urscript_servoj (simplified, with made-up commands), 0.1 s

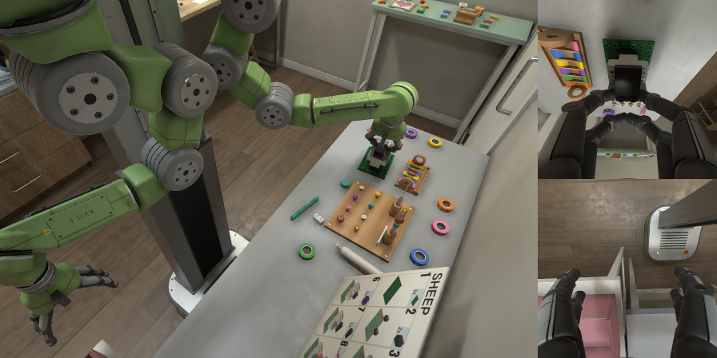R joints 98 -67 75 93 136 126 -53, 50 -406 103, 0 0 -100, 0 100 0, 126, tips 18 -74 147, 18 74 147, -18 74 147, -18 -74 147. L joints 28 -28 62 71 14 -116 14, 376 474 114, -6 45 -89, -99 -13 0, 24, tips 18 20 146, 18 -21 146, -18 -5 141, -18 5 141. Torso joints 833. Base. Camera 514 -331 786, -39 52 -76, 80 60 0
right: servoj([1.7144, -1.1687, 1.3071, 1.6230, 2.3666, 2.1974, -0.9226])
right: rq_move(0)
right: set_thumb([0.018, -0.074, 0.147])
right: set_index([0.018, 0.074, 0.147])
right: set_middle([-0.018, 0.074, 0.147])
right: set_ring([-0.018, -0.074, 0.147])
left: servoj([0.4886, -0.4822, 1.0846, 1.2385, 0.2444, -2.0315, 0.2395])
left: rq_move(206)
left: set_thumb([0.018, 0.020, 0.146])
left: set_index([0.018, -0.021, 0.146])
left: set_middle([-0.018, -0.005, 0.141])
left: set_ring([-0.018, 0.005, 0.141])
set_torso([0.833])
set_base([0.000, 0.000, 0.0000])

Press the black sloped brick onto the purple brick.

right: servoj([1.7116, -1.1706, 1.3064, 1.6259, 2.3661, 2.1972, -0.9198])
left: servoj([0.4865, -0.4707, 1.0731, 1.2217, 0.2423, -2.0236, 0.2406])
left: rq_move(236)
left: set_thumb([0.019, -0.015, 0.127])
left: set_index([0.020, 0.027, 0.116])
left: set_middle([-0.018, 0.025, 0.120])
left: set_ring([-0.018, -0.024, 0.121])
